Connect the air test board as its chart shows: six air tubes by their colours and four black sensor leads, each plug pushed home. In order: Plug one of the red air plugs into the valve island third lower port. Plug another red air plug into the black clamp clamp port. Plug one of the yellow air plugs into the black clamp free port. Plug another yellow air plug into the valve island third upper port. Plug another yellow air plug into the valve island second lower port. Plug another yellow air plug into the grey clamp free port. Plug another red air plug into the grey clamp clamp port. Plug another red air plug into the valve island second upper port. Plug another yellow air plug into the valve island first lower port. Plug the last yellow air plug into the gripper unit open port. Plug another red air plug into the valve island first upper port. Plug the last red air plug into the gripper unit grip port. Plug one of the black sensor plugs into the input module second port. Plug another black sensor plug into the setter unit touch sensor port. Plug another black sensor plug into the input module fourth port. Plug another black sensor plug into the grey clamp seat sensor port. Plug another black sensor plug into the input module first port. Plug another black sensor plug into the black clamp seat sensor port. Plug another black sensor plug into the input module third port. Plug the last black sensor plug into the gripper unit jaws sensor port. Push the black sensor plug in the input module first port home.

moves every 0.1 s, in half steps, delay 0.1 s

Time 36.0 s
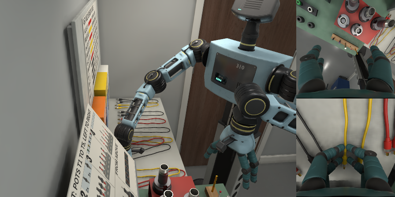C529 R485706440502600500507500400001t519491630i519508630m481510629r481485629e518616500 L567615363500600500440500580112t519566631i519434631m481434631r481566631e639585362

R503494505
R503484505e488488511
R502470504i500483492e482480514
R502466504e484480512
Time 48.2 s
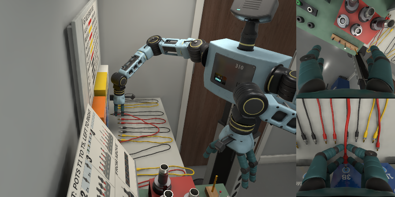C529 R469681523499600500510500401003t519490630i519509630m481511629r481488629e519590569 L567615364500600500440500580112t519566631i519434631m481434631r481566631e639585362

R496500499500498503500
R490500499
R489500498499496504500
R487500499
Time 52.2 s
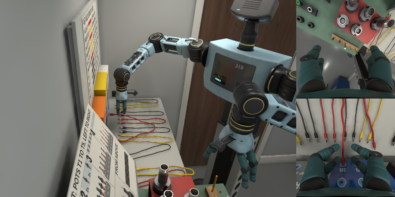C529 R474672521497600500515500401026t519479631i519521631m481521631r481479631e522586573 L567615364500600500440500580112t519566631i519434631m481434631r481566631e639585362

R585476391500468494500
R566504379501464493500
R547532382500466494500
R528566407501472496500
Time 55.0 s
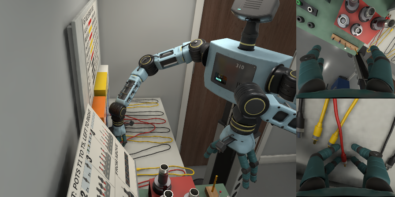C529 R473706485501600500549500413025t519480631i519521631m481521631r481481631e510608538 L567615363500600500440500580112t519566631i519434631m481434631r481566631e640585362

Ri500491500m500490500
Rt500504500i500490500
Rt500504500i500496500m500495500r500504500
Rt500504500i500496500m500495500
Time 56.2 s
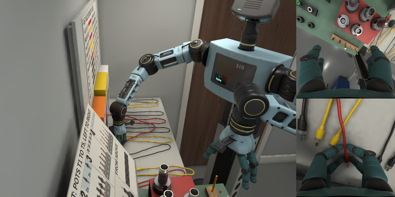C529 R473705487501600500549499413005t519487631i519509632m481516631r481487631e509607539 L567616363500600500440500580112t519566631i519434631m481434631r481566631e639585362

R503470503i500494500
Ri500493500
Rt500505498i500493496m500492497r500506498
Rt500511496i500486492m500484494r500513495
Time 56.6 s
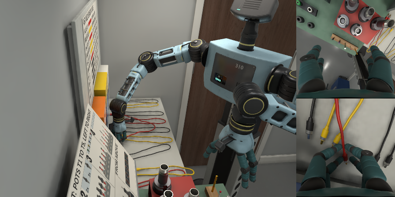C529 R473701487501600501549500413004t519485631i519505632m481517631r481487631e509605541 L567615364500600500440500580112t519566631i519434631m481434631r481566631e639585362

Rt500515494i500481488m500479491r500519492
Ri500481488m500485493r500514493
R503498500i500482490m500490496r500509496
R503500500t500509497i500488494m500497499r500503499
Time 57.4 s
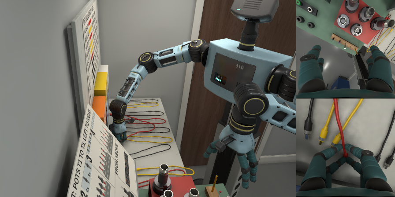C529 R473704487502600501549500413003t519486631i519506632m481508629r481493629e509607539 L567615364500600500440500580112t519566631i519434631m481434631r481566631e639585362

Rt500494500i500513499m500512502r500487502
Rt500493500i500515500m500513503r500486503
Rt500495501i500511501m500513504r500487503
Rm500507502r500494502
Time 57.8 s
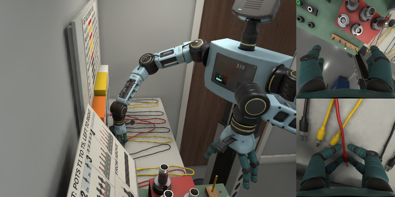C529 R473706487501600501549500413016t519482630i519515630m481516630r481484630e509608538 L567615363500600500440500580112t519566631i519434631m481434631r481566631e639585362

Rt500498501i500504501r500494502
Rt500498501i500504501m500506502
Rt500497501r500495502
R502502504r500494501
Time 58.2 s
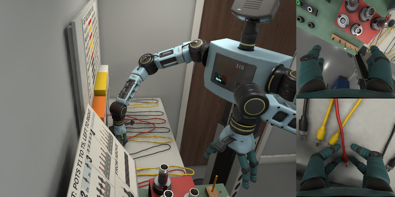C529 R473706487501600501549500413024t519480631i519520631m481520631r481481631e509608538 L567615364500600500440500580112t519566631i519434631m481434631r481566631e639585362

R502484504r500494501
R502460504m500505501
R502442501t500500499i500499500m500502501r500499501
R502440501m500498500r500502500
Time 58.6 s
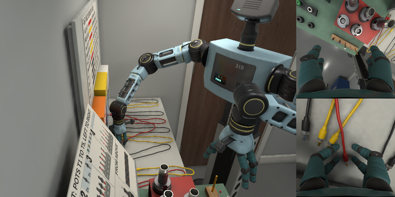C529 R473702487501600501549500413028t519478632i519522632m481524632r481476632e509605541 L566615364500600500440500580112t519566631i519434631m481434631r481566631e639585362

R503458500t500501499m500497499r500503499
R502478501t500501500m500497499r500503499
R502492501
hold
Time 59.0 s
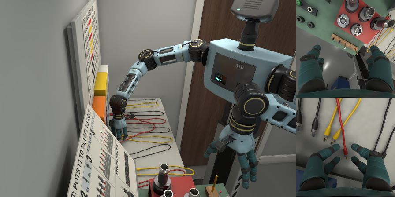C529 R473695487501600501549500413026t519479631i519521631m481521631r481479631e509603543 L567615364500600500440500580112t519566631i519434631m481434631r481566631e639585362

hold
hold
R507520501500490500500
R510540501500480500500
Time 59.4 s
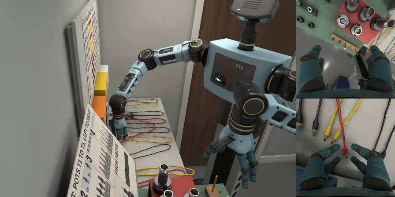C529 R473695487502600501549500413026t519479631i519521631m481521631r481479631e509603543 L567615364500600500440500580112t519566631i519434631m481434631r481566631e639585362

R510550501500478500500
R506546500500484500500
R504540501
R504532501t500505500i500494500m500495500r500506500
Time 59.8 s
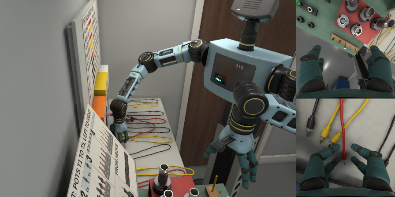C529 R474704487502600501559500419026t519479631i519521631m481521631r481479631e509607539 L567615364500600500440500580112t519566631i519434631m481434631r481566631e639585362

R502522504r500510500
R500514506t500505500i500494499m500495500r500507500
Rt500505500i500494500r500505500
Rt500505500i500495500m500494500r500505500
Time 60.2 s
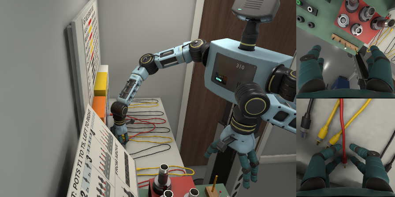C529 R474705487501600500559500419015t519484631i519516631m481520631r481483631e510608539 L568615364500600500440500580112t519566631i519434631m481434631r481566631e639585362

Ri500496500r500505500
Rm500499500
R500510506t500503499i500494498m500493498r500506498
R500506506t500507497i500489495m500487495r500511495
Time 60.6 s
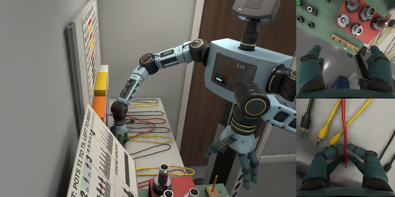C529 R474705487501600500559500419006t519489631i519511631m481521632r481485631e510608539 L567615364500600500440500580112t519566631i519434631m481434631r481566631e639585362

R502500504t500510496i500484493m500480493r500517493
R500490506t500511495i500482491m500479492r500517492
R502476504m500483493e495482506
R503464503t500511495
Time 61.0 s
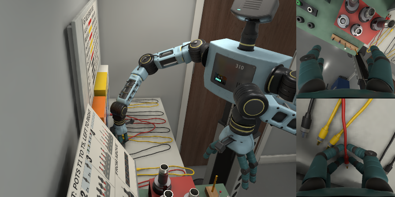C529 R474706487502600501559500419003t519490630i519509630m481514629r481490629e510608539 L566616363500600500440500580112t519566631i519434631m481434631r481566631e639585362

R504470501
R503482500500500500500
hold
hold
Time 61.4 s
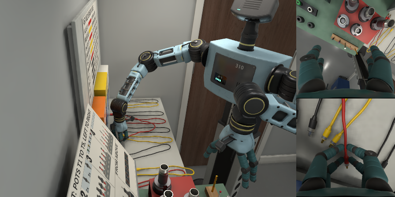C529 R474701487502600501559500419003t519490630i519509630m481514629r481490629e509605541 L567615364500600500440500580112t519566631i519434631m481434631r481566631e639585362

hold
hold
R533490505t500517491i500474485m500476488r500523487
R562482509t500519490i500472483m500474486r500526485
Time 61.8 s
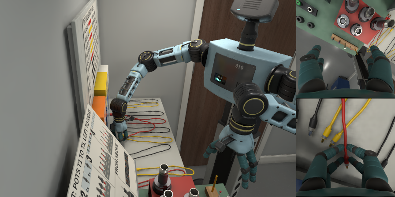C529 R474701487502600501559500419003t519490630i519509630m481514629r481490629e509605541 L567615364500600500440500580112t519566631i519434631m481434631r481566631e639585362

R583470512m500473486
R586460509500502500500
R576438498500506500500i500471483
R563418486500512500500i500471482
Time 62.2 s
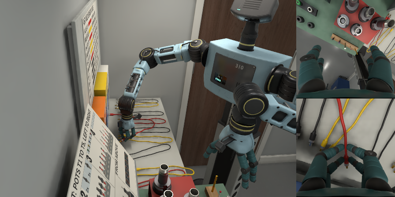C529 R487695489501600501558500419003t519490630i519509630m481513630r481490629e511600551 L567615364500600500440500580112t519566631i519434631m481434631r481566631e639585362

R547404461500520500500
R536404438499528502500
R527414409499536502500e477490448
R519428387499542502500
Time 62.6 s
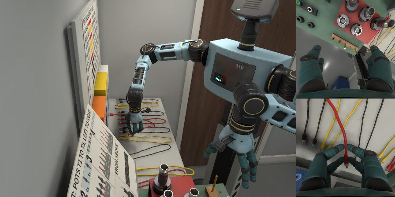C529 R495680481500600500548500412003t519490630i519509630m481513630r481490629e509597550 L567615364500600500440500580112t519566631i519434631m481434631r481566631e639585362

R510444373497546503500m500474485
R503458369499548504500
R492478379499542504500
R479496391499534504500
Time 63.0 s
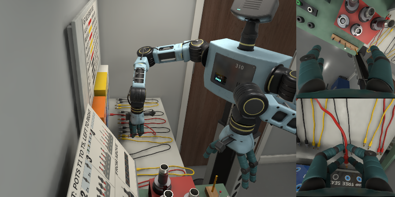C529 R496671463498600500526500403003t519490630i519509630m481513629r481490629e506598537 L567615364500600500440500580112t519566631i519434631m481434631r481566631e639585362

R463520417497524503500
R452536439497514503500
R448538462
R447530475497502503500
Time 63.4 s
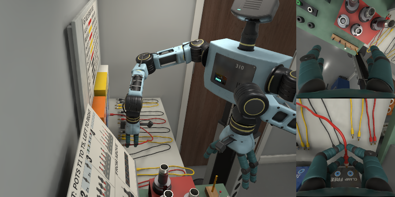C529 R491673446497600501509501400003t519490630i519509630m481513629r481490629e506601520 L567615363500600500440500580112t519566631i519434631m481434631r481566631e639585362

R451520486
R457514494
R472508499499500502500
hold
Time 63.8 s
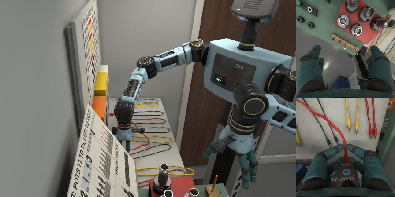C529 R482677442497600500508500400003t519490630i519509630m481513629r481490629e507603513 L567615364500600500440500580112t519566631i519434631m481434631r481566631e640585362

hold
hold
hold
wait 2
R500500506
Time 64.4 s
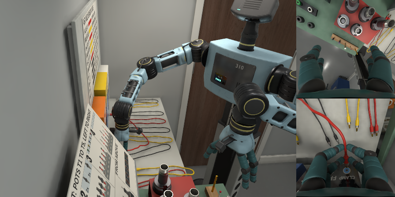C529 R480678442496600500508500400003t519490630i519509630m481513629r481490629e507603513 L567615364500600500440500580112t519566631i519434631m481434631r481566631e640585362

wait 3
R502498501
hold
hold
R499498502
R494498500
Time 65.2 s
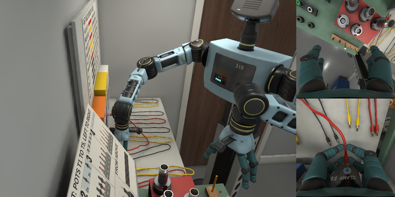C529 R480678443496600500508500400003t519490630i519509630m481513629r481490629e507603513 L567615364500600500440500580112t519566631i519434631m481434631r481566631e639585362

R492496501500498500500
R489496501
R487498502
R487500499
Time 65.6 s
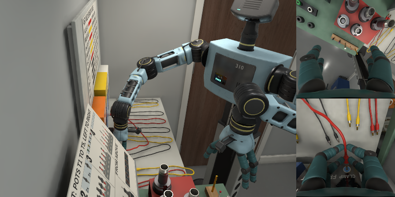C529 R479678442496600500509500400003t519490630i519509630m481513629r481490629e508603512 L567615364500600500440500580112t519566631i519434631m481434631r481566631e640585362

R487502499500500500500
R490502499
R492502501
hold
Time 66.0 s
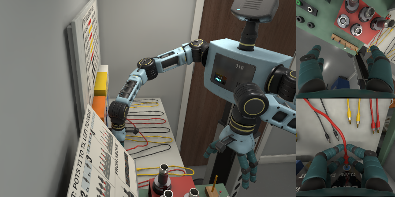C529 R476678442497600500509500400003t519490630i519509630m481513629r481490629e508603510 L567615364500600500440500580112t519566631i519434631m481434631r481566631e640585362

hold
hold
hold
R497500503i500473484m500475487r500525486
R496500502t500518491i500474485m500476488r500524487
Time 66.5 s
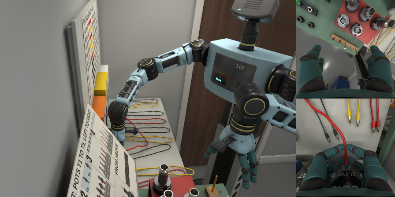C529 R476679442496600500509500400003t519490630i519509630m481513629r481490629e508603510 L567615364500600500440500580112t519566631i519434631m481434631r481566631e639585362

R493500502t500517491m500477488r500523487
R489500501t500517492i500475486m500478489r500522488
R483500501t500516492
R483500501i500476486
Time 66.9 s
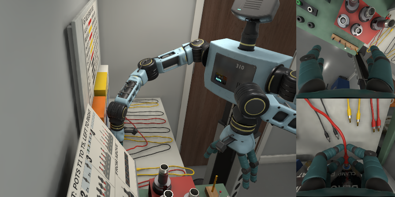C529 R475679442496600500509500400003t519490630i519509630m481513629r481490629e508603509 L567615364500600500440500580112t519566631i519434631m481434631r481566631e639585362

R482500500
R480500501500500500500m500479489
R477500501
R479502500i500476487r500521489
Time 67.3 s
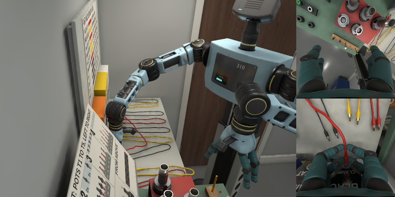C529 R473678442497600500509500400003t519490630i519509630m481513629r481490629e509603507 L568615364500600500440500580112t519566631i519434631m481434631r481566631e639585362

R483502501
R483502501
Rm500479490
hold
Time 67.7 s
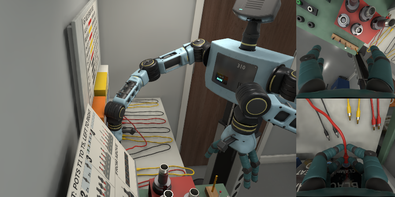C529 R473678441497600500509500400003t519490630i519509630m481513629r481490629e509603506 L568615364500600500440500580112t519566631i519434631m481434631r481566631e639585362

hold
R492500503t500514493i500479488m500481491r500520490e496492502
R500500503500500500500t500505497i500490495m500491496r500509496
R502500504t500494500i500505500m500503501r500496501
R503498503t500490501i500511501m500508502r500490502
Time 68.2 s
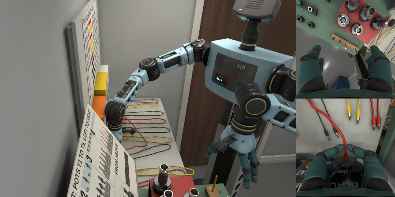C529 R473678441497600500509500400003t519489630i519509630m481513629r481489630e509602507 L567615363500600500440500580112t519566631i519434631m481434631r481566631e639585362

R509486505t500489501i500513501m500509501r500490501
R525472508m500508501r500491501
R551456524500502500500t500497500i500505500m500503500r500496500
R577450543i500501500r500499500
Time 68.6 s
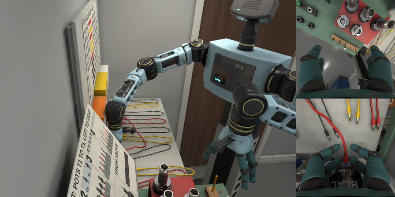C529 R475676442497600500509500400026t519479631i519520631m481521631r481479631e507601512 L566616363500600500440500580112t519566631i519434631m481434631r481566631e639585362

R593454570500506497500t500501500
R591460593500510497500e491478614
R572472619501514496500
R549482636501516493500
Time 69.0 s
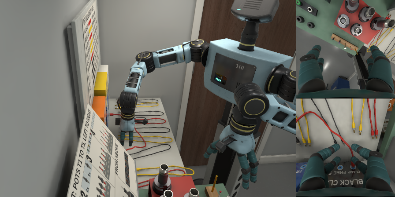C529 R489668454496600499505500400025t519479631i519521631m481521631r481479631e505597531 L567615364500600500440500580112t519566631i519434631m481434631r481566631e640585362

R528492647501516493500
R514500651501516493500
R505518646502516494500
R500540630502516494500
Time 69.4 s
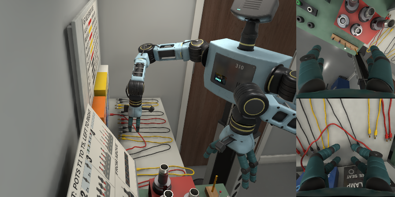C529 R494667475499600499497499400025t519479631i519521631m481521631r481479631e508594549 L567615364500600500440500580112t519566631i519434631m481434631r481566631e639585362

R494570601501514496500
R491592571501510496500
R485606545501506498500
R476606530501504498500
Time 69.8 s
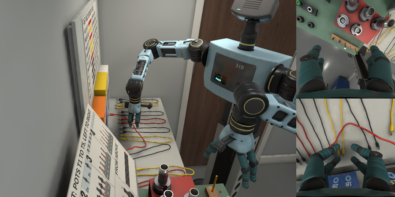C529 R493679495502600500488500401025t519479631i519521631m481521631r481479631e514595561 L567615364500600500440500580112t519566631i519434631m481434631r481566631e639585362

R456588514e486530464
R439564503499502502500
R449536498
hold
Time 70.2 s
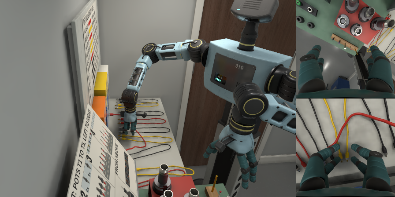C529 R486693497503600500487500401025t519479631i519521631m481521631r481479631e513599557 L567615364500600500440500580112t519566631i519434631m481434631r481566631e639585362

hold
hold
hold
hold
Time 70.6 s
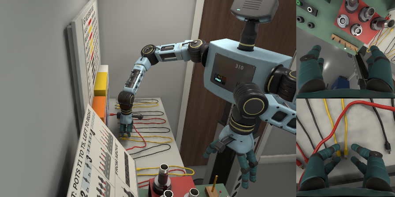C529 R483695497502600500486500401025t519479631i519521631m481521631r481479631e512600555 L567615364500600500440500580112t519566631i519434631m481434631r481566631e639585362

hold
hold
R501498498
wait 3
R501520496500498500500
R501542490500496500500
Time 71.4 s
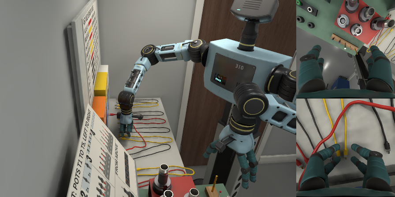C529 R482695496502600499486500401025t519479631i519521631m481521631r481479631e512600555 L567615364500600500440500580112t519566631i519434631m481434631r481566631e639585362

R502552489
R504548493
R503540497
R504534501t500505500i500495500m500495500r500506500
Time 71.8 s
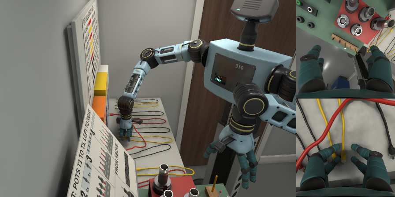C529 R482703495502600500488500401025t519479631i519521631m481521631r481479631e511604550 L567615364500600500440500580112t519566631i519434631m481434631r481566631e639585362

R503522505m500490500r500510500
R505516507500498500500
R503516505t500505500i500495500m500495500r500505500
Rt500505500i500495500m500495500r500505500
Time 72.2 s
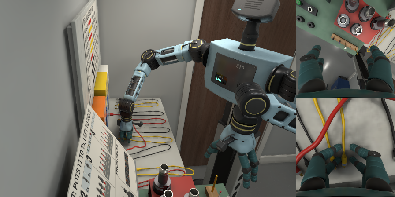C529 R483705495501600500488500401017t519484631i519517631m481516631r481482631e512605549 L568615364500600500440500580112t519566631i519434631m481434631r481566631e639585362

Ri500495500m500497500r500505500
R503514503r500505500
R503512503
R503508503t500505500i500495500m500495500
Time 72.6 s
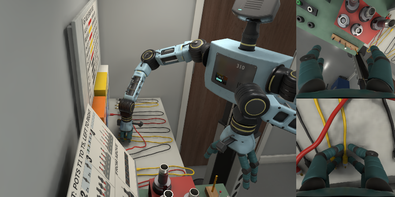C529 R483705495500600500489500401007t519488631i519512631m481513631r481482631e512605549 L567616363500600500440500580112t519566631i519434631m481434631r481566631e639585362

R503502503
R503494503t500505500i500495500r500501500
R502480501t500506500i500494500
R503468503m500500499
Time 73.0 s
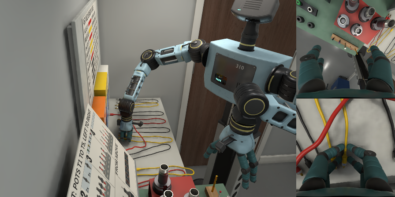C529 R483705495501600500489500401002t519491632i519510632m481511632r481483632e512605550 L567616364500600500440500580112t519566631i519434631m481434631r481566631e639585362

R503470503t500504499i500493499
R504482501t500507497i500491496m500493498r500508498
Rt500512494i500484492m500485495r500515495
Rt500517491i500477487m500479490r500521491
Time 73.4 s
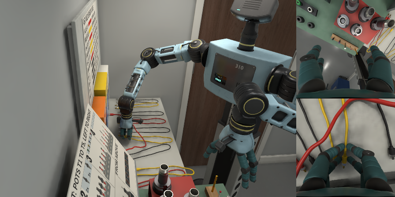C529 R483701495502600500489500401001t519491633i519509633m481510631r481484631e512603552 L567615364500600500440500580112t519566631i519434631m481434631r481566631e639585362

Rm500479489r500521490
hold
Rr500520491
R502502501
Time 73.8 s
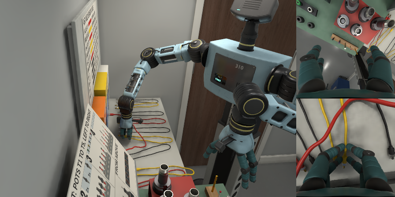C529 R483701495502600500489500401001t519492632i519509632m481509631r481485631e512603552 L567615364500600500440500580112t519566631i519434631m481434631r481566631e639585362

R502516501
R500532500m500480490
R502530501t500510494i500485491m500487493r500514494
R501518498t500497498i500500497m500501498r500503498
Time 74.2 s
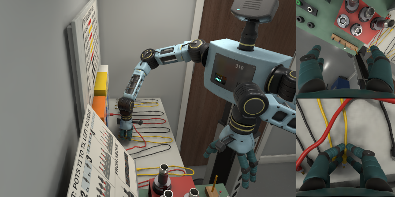C529 R483704495502600500489500401001t519492632i519509632m481509631r481485631e512604551 L567615364500600500440500580112t519566631i519434631m481434631r481566631e639585362

Rt500489499i500511499m500510500r500495500
Rt500487499i500513499m500512500r500494500
Rt500489500i500512500m500512501r500494501
Rt500492500i500506500m500511501r500494501
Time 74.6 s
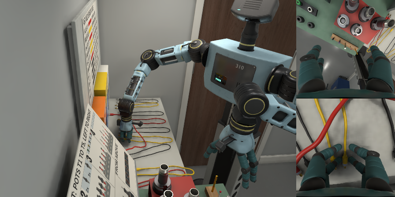C529 R483706495502600500489500401023t519480631i519519631m481517630r481482630e512605550 L567615364500600500440500580112t519566631i519434631m481434631r481566631e639585362

Rt500498500m500509501r500494501
Rt500501500m500508501
Rt500504499i500495498m500496499r500504499
R503498503t500508497i500487496m500486496r500512496
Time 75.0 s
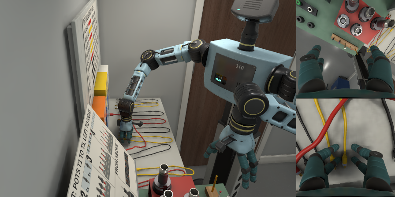C529 R482706495502600500489500401026t519478631i519521631m481522630r481480630e512605550 L567615364500600500440500580112t519566631i519434631m481434631r481566631e639585362

R503478503t500512496i500481493m500478493r500520493
R503454503i500484494
R502440501t500495502i500509503m500509503r500490503
R502442501t500491504m500514505e497470516
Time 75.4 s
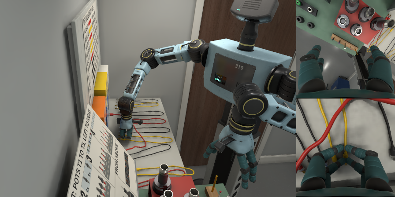C529 R483701495502600500489500401000t519489627i519504625m481507626r481494626e512604551 L567615364500600500440500580112t519566631i519434631m481434631r481566631e639585362

R502460501r500486505
Rr500493502
hold
hold
